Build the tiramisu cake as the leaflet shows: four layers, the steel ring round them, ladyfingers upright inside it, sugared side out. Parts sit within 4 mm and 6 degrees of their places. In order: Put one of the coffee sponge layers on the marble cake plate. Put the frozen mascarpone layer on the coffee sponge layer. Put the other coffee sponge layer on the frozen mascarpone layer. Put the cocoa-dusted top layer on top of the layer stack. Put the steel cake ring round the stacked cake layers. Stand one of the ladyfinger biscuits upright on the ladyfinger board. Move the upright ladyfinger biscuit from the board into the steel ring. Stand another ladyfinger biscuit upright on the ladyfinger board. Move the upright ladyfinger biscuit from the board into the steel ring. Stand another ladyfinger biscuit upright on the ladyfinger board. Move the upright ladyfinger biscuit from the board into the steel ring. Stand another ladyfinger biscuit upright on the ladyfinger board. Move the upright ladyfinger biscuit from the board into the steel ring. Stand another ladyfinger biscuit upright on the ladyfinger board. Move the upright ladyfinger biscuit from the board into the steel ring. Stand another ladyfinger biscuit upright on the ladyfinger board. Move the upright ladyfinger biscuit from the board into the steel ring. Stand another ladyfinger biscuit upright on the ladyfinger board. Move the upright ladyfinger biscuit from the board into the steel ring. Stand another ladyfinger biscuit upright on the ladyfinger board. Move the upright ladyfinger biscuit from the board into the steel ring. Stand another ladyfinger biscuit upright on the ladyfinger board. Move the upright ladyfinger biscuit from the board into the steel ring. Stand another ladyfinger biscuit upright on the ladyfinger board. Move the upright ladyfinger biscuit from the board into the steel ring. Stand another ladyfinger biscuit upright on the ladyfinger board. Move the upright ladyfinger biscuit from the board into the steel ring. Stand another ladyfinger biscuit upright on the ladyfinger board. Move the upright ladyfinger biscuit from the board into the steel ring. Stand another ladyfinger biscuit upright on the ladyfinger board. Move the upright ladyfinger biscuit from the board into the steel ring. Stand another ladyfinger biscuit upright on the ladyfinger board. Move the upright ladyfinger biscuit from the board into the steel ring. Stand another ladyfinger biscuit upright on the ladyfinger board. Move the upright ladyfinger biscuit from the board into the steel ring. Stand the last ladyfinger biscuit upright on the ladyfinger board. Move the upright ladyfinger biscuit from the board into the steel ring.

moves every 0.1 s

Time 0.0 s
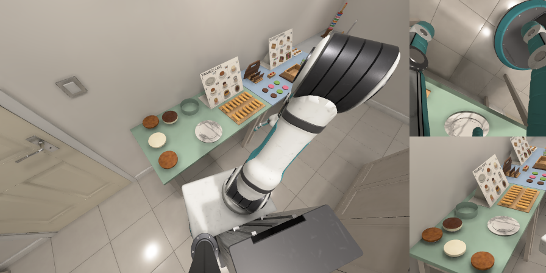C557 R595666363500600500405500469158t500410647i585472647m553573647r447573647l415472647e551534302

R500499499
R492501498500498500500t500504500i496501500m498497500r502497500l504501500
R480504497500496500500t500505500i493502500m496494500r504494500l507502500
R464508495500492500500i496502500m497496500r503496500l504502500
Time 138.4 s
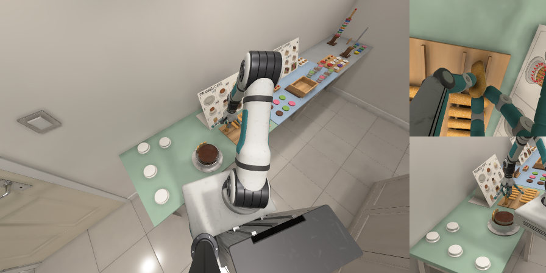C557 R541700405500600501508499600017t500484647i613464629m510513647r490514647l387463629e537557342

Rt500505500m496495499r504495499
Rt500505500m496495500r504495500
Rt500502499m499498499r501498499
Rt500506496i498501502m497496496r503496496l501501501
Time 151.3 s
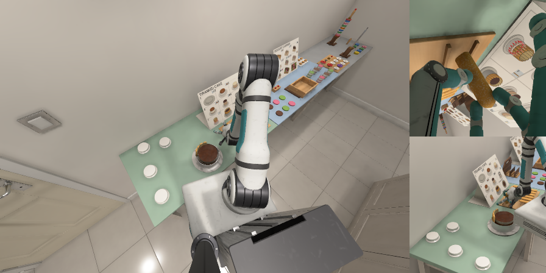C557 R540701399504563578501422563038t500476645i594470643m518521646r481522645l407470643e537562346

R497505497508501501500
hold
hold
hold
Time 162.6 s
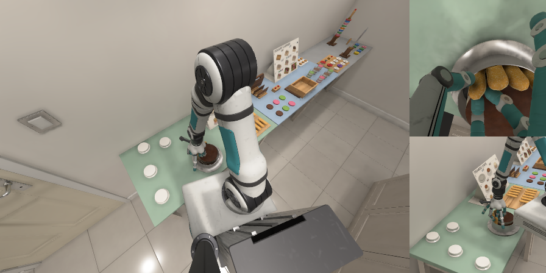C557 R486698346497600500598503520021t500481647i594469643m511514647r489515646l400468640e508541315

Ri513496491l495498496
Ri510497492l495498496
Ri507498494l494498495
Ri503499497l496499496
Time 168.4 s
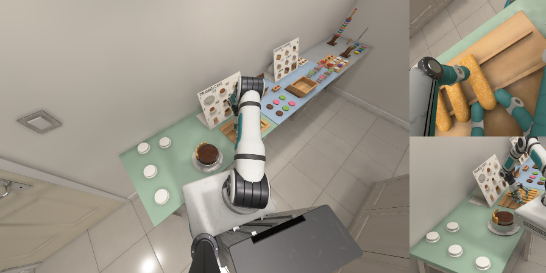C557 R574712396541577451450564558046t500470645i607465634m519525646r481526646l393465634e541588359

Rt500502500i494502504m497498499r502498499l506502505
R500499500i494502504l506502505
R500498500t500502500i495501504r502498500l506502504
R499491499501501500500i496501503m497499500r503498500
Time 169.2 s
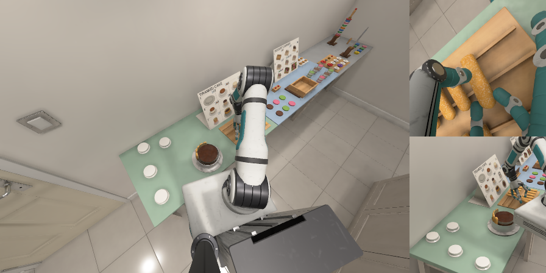C557 R569706396531589467451545575041t500474645i594469642m519522646r481523646l405469642e542574353

R480487494530512512500i498501501l503501501
R478490494531514512500m497499499
R476492495531515512500
R476493496531516512500
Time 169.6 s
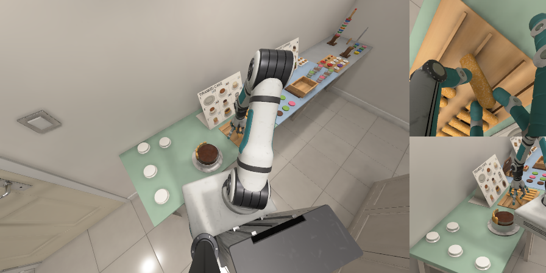C557 R558702395512599507466497594040t500474645i594470643m519522646r481523646l407470643e542555339

R475494497531516512500
R476496498531514511500
R476497499530513509500
R475499499528512509500
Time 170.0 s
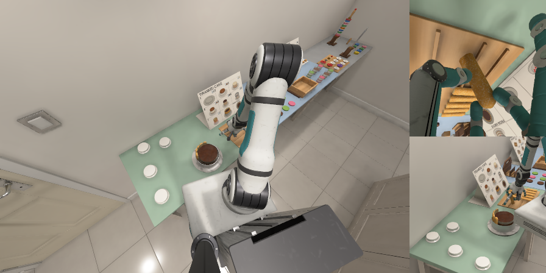C557 R548700396504587548490452587040t500474645i593470643m519522646r481523646l407470643e541549333

R476501500527510508500
R479503501524508506500
R485508501519505504500
R491509500513503503500
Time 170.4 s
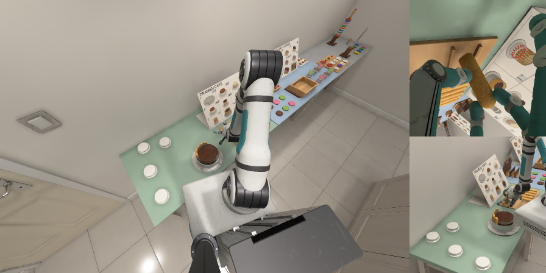C557 R540702398505568573503427568040t500474645i593470643m519522646r481523646l407470643e537556341

R496505500
hold
hold
hold
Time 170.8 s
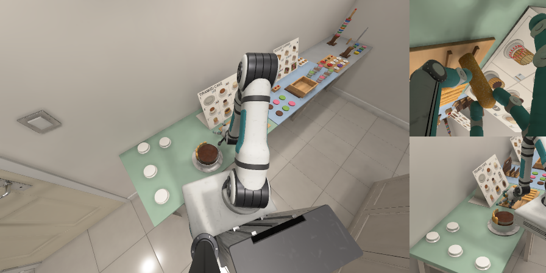C557 R539702398504566575504425566040t500474645i593470643m519522646r481523646l407470643e536559344

R501501500502499500500
R501504501503499500500
R501506500502499500500
R500505499
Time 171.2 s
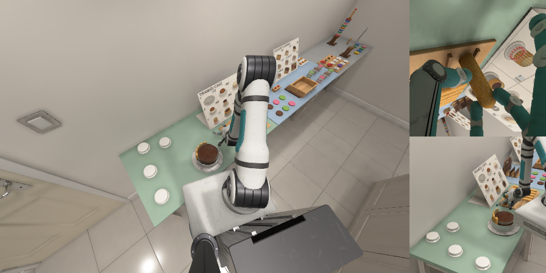C557 R539704398504564577503423564040t500474645i593470643m519522646r481523646l407470643e537562346

R500503499
R500503499l499500500
Rt500499500i505498497m498500499l494498497
R501501499t500496501i513495491m499502500r501501500l489497494
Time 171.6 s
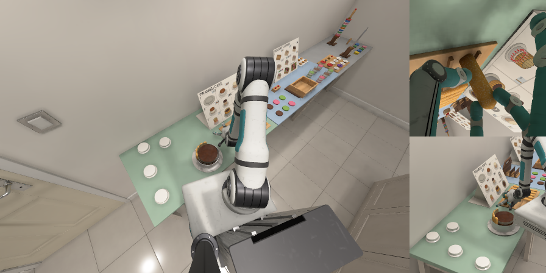C557 R539705398503564577503423564041t500474645i596469641m519522646r481523646l404469641e537563347

R500502498t500491502i514495491m502506501r498505501l484495489
R500503497t500495502i512496492m500504501r500503501l486496490
R500503496t500494501i508498493m502506501r498505501l491497492
R501503496t500493500i505499496m504506500r497506500
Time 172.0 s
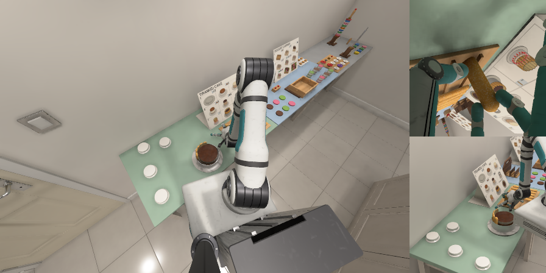C557 R539707397503564577503423564053t500466647i610464632m520528647r479528647l389464631e537565348

R501502496i503499497l498499497
R500501497t500496500
Rr499502500l496499496
R500500499t500499500
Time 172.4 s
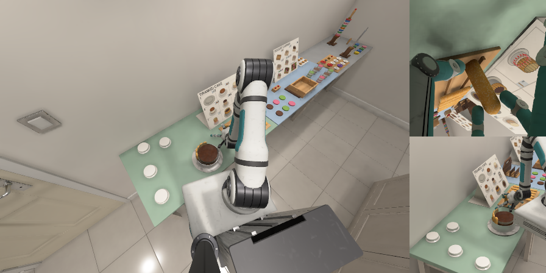C557 R539708396503564577503423564063t500461647i611464631m523532647r477532647l391465633e537566348

hold
hold
hold
R501496501495500501500t500499500m501501500r499501500
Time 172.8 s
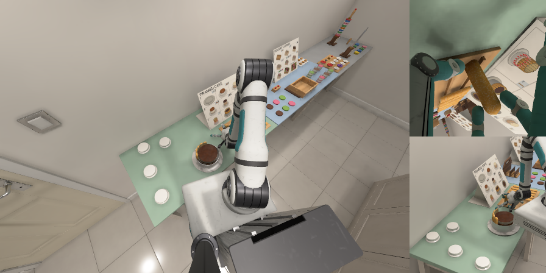C557 R539708396503565576503424565064t500460647i611464631m523532647r477532647l391465633e537566349

R501493502489500502500
R501490504484500503500
R500489506479501503500
R500489507476501501500
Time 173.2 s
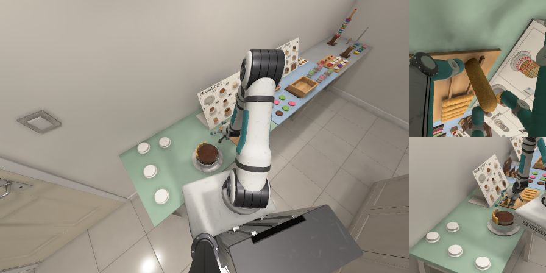C557 R539704398501582557506443582066t500459647i611464631m524533647r476533647l391465633e537555340

R501489508475500500500
R501490509474500499500t500502500m499499500r501499500
R501491510473501497500t500505500m497496500r503496500
R500492511473501495500t500509500m495493500r505493500
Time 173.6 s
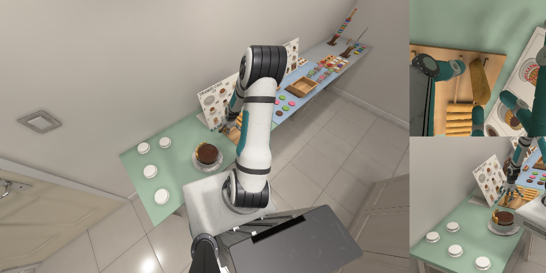C557 R539701401504598521506478597061t500463647i611464631m523531647r478531647l391465633e535551336

R500494510477501494500t500510500m494491500r506491500
R500496507483501495500t500506500m497496500r503495500
R501497503490501497500t500506500m497496500r503495500
Rt500506500m497496500r503496500
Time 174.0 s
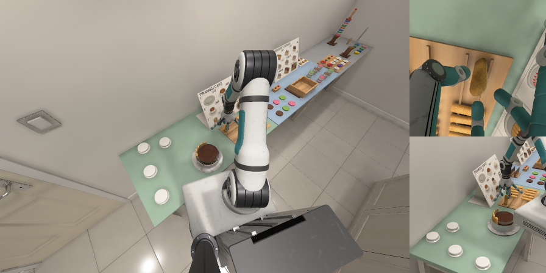C557 R540699403510600500506500600043t500472647i611464631m518525647r482524647l391465633e533556341

R500500499499500499500m497496500r503496500
Rt500506500m497496500r504495500
Rt500506500m497496500r504495500
Rt500506500m497496500r504495500
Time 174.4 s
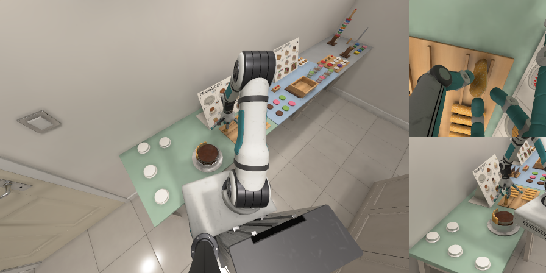C557 R540700403511599499506500600030t500480647i611464631m515520647r487518647l391465633e533557341

Rt500506500m496495500r504495500
Rt500506500m496495500r504495500
Rt500506500m496495500r504495500
Rt500506499m496495499r504495499
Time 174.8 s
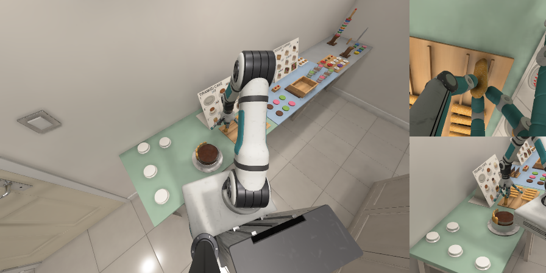C557 R540700403511599499506500600016t500487647i611464631m510514647r491513647l391465633e533557341

Rt500506499m496495499r504494499
Rt500501499m498497499r501498499
Rt500504497i501500499m498497498r502497497l497499497
Rt500508496i499501501m497495497r504494496l499499499
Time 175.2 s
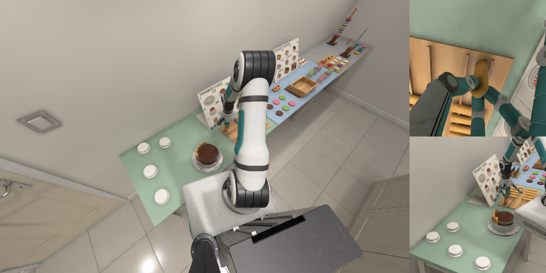C557 R540700403511599499506500600012t500488647i611464631m508512647r492511647l391465633e533557341

Rt500510494i495502504m497494496r505493495l503500502
Ri493502505r504493496l505501504
R500494497500501501500t500509495i494502505l506502505
R500487492500503501500i497501502l504501503
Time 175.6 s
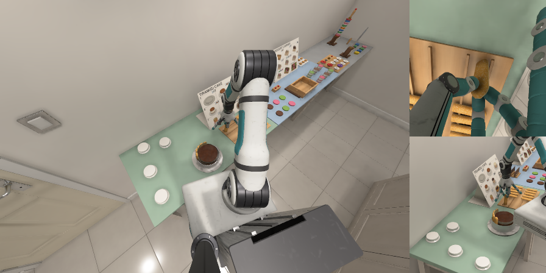C557 R539698403510600499508500600010t500489646i601468639m508512646r493511646l398467638e533556341

R500482478500509501500r503492496
R500480461500516501500
R500481448501522501500i497501502l501501501
R499484443500524502500i495501503
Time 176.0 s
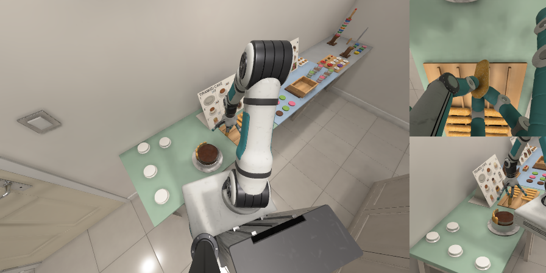C557 R539690385508600498533499594010t500489647i599468640m508512646r493511646l400467640e533546330

R497485442499525502500
R493485443499525501500
R485484444499524501500i497501501
R476483447499522501500
